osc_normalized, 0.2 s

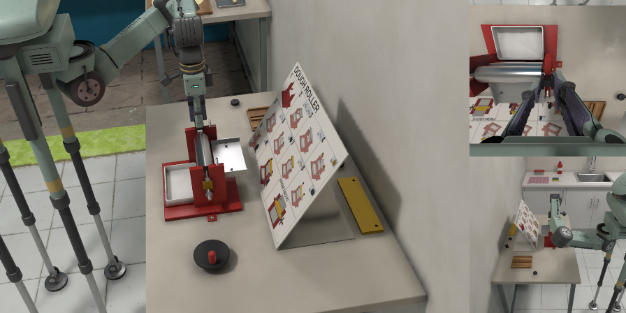R 552 -208 171, 0 0 -100, 0 100 0, 22. Base. Camera 532 -1299 889, 8 78 -62, 99 -14 -5

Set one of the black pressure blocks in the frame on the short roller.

[0.001, 0.000, -0.074, 0.000, 0.000, 0.000, 0.80, 0.000, 0.000, 0.000]
